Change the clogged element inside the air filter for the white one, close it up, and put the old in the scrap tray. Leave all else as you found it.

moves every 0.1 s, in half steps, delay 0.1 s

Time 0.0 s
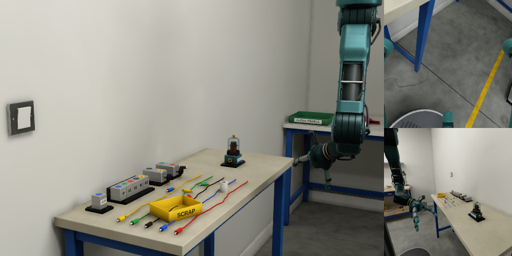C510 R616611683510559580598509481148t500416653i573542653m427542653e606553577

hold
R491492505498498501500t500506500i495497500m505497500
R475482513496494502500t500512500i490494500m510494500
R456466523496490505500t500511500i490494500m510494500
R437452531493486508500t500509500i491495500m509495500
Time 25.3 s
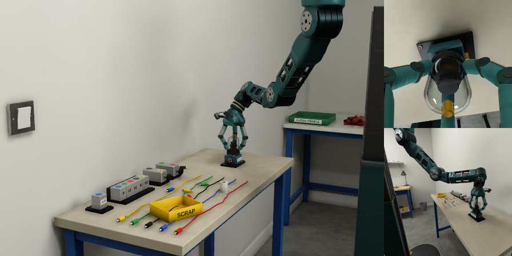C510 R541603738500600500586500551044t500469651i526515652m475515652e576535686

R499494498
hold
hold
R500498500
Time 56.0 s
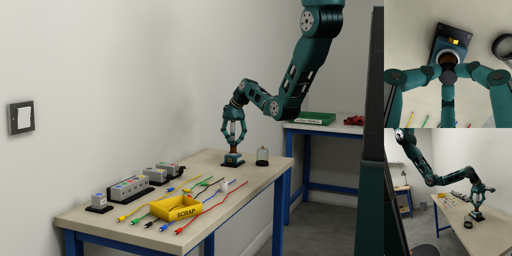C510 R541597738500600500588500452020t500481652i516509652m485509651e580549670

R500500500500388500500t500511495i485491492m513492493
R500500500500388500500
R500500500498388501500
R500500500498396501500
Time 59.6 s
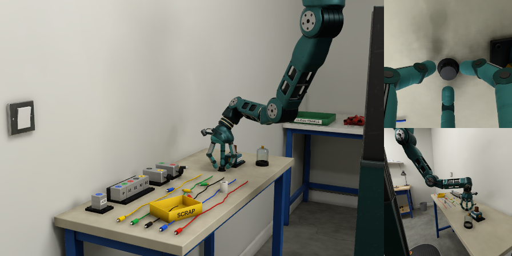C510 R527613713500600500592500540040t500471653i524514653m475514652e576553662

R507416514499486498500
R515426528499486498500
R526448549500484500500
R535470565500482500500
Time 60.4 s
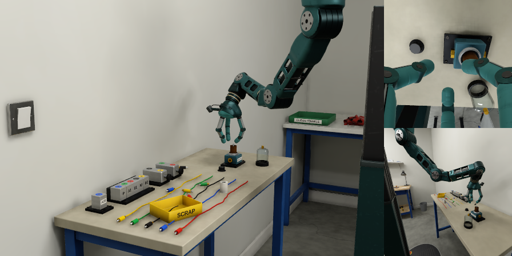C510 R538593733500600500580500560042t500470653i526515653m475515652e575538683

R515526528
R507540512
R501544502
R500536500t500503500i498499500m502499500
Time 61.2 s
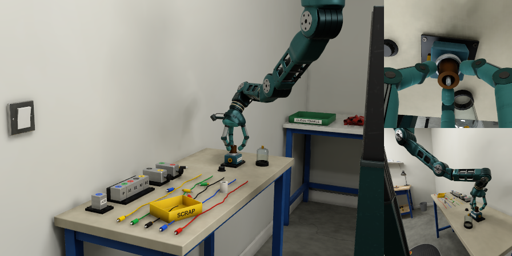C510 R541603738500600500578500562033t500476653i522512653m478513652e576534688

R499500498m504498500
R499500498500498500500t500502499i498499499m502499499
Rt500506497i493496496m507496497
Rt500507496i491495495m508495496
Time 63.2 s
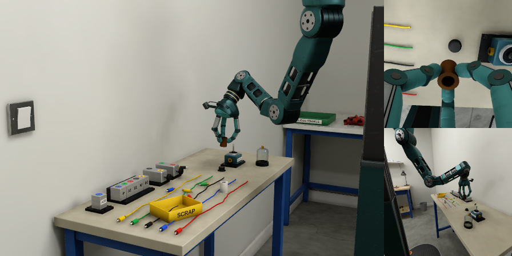C510 R526589702489599504578506562022t500481652i517510652m483510651e577556656

R461510405503468510500
R460510403503468510500i490494495
R462510402505468509500
R462510402505468509500
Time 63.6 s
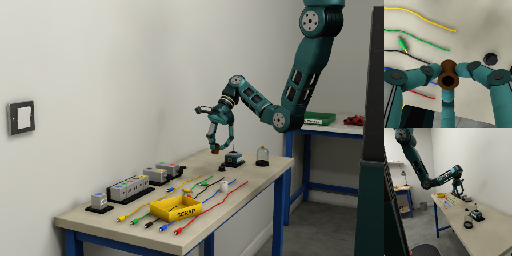C510 R517591681482598504561507579022t500481652i517510652m483510651e579560645

R460510403502468508500t500507497i491495496m508495496
R460510403502468508500
R460510403505468509500t500509496i489494495m510494495
R460510403505468509500t500510495i488493493m511493494
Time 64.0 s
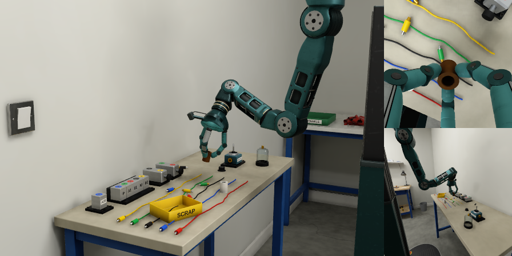C510 R509593660476597503539507592023t500481652i517510652m483510651e579561637

R460508403503468510500i487492493m512493494
R461510405503468510500t500510495
R461510405505468509500t500511495i486492493m513492493
R460510403505468509500
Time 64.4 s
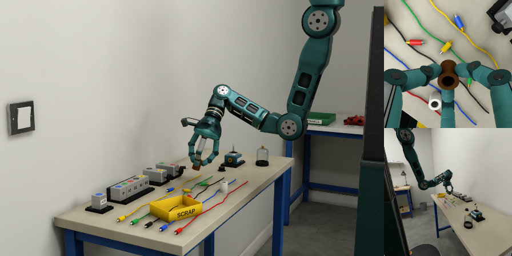C510 R500595639469595500516505599022t500481652i517510652m483510651e578561632

R460508403502468508500i485491492m514492493
R460508403502468508500
R458508404505468509500
R461510405505468509500
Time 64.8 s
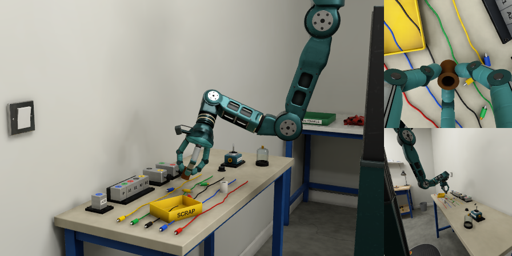C510 R491597618464593495492502600022t500481652i517510652m483510651e572560629

R461508405503468510500
R465508412502470508500
R470508426504474507500
R477504444503482505500
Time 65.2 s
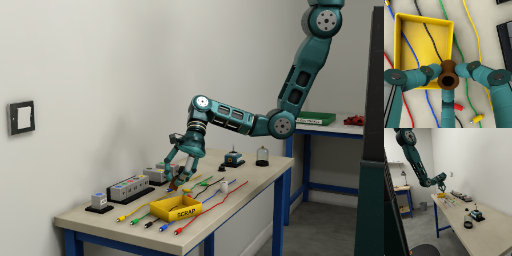C510 R483599598461591490469497595022t500481652i517510652m483510651e564557624

R484502461500488504500
R491500480499492503500t500510496i488493494m511493494
Rt500508497i490494496m509495496
hold
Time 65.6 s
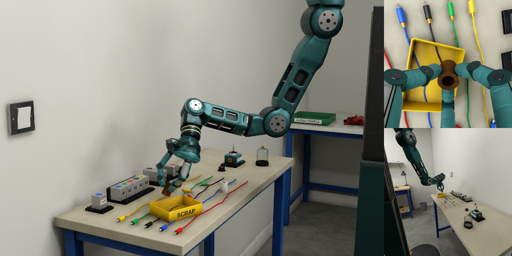C510 R480600591459590487461495592022t500481652i517510652m483510651e561556622

Ri490494495
hold
hold
R500520500t500507496i491494495m508495496
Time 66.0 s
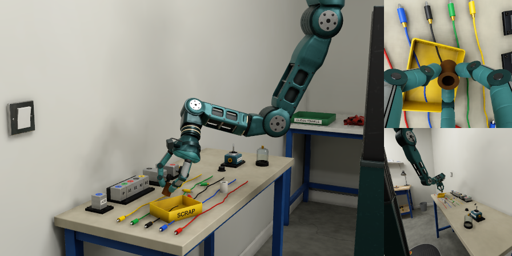C510 R480600591459590487461496592022t500481652i517510652m483510651e561556622

R500540500
R500548500
R501546502
R501538502
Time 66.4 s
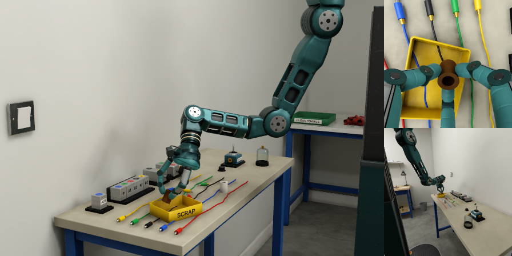C510 R480608591459590487461496592023t500481651i517510652m483510651e562556622

R500528500t500506498i493495497m507496497
R500514500t500502499i497498499m502499499
R500504500t500499500i501500500m499500500
Rt500499500i501501500m499501500
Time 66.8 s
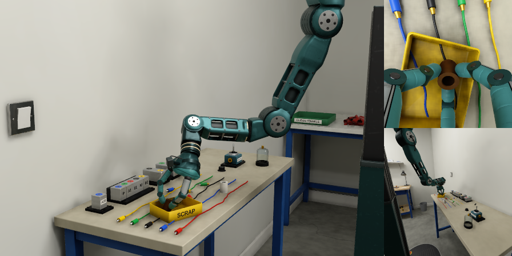C510 R480613591459590487461496592024t500480652i518510652m482510652e562556622

Rt500498500i502501500m499501500
Rt500498500i502501500m498501500
Rt500494500i505503500m495503500
Rt500494500i505503500
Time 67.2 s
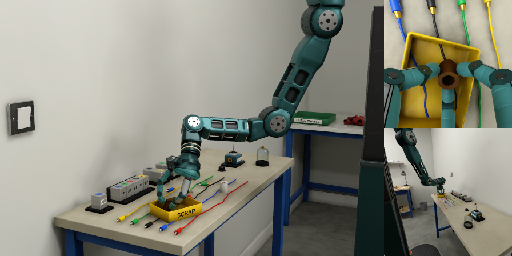C510 R480613591459590487461496592029t500478652i520511652m480511652e562556622

Rm496502501
hold
Rt500499501
hold
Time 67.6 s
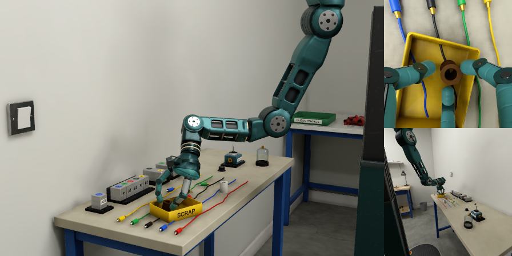C510 R480613591459590487461496592039t500472652i524514652m476514652e562556622

R500496500
R500476500
R503452501
R505438504
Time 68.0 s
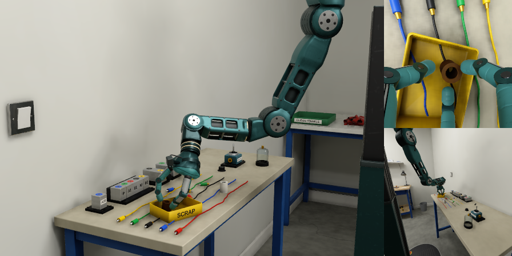C510 R480609591459590487461496592040t500472653i524514652m476514653e562556622

R509438509500502500500
R522458520504516500500
R535480531508530502500t500498500i502501500m498501500
R544496540509536504500
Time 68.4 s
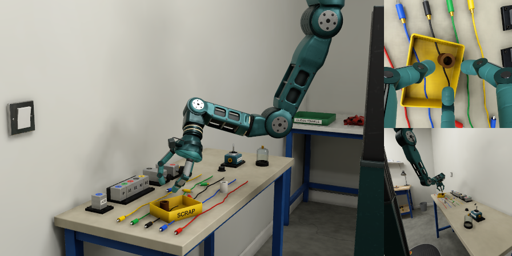C510 R483599594458591492469494595040t500472653i524514652m476514653e568559623

R548504544511536503500t500498500
R548508544511536503500
R548508544512536505500
R548508547512536505500
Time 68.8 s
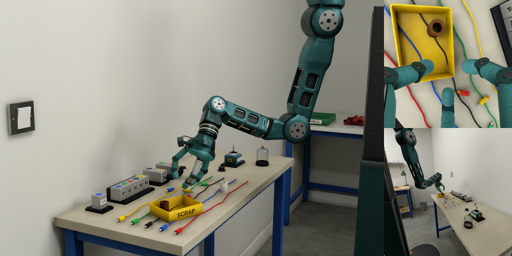C510 R493599604456589511496486599044t500470653i526515652m474515653e583563624

R548508547511536503500
R548508544511536503500
R548508544512536505500
R548508547512536505500
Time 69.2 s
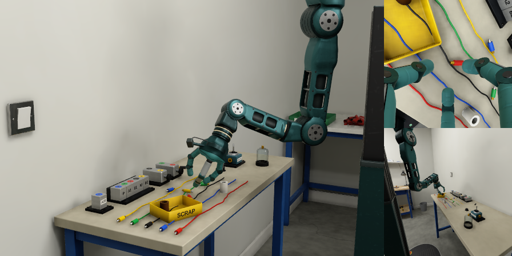C510 R504601615459586530523478595044t500470653i526515652m474515653e596564626

R548508547511536503500
R548510547511536503500
R547510545511536503500
R548508544511538503500
